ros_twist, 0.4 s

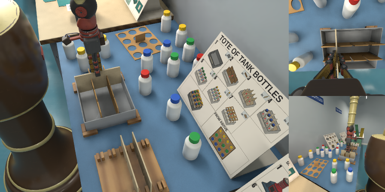R 385 -119 121, 0 0 -100, -1 -100 0, 3. Base. Camera 322 -855 777, 22 63 -75, 94 -34 0

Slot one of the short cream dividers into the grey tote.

twist: {linear: {x: 0.000, y: -0.001, z: -0.024}, angular: {x: 0.00, y: 0.00, z: 0.00}}
gripper: {position: 0.000}
cmd_vel: {linear: {x: 0.000, y: 0.000}, angular: {z: 0.000}}
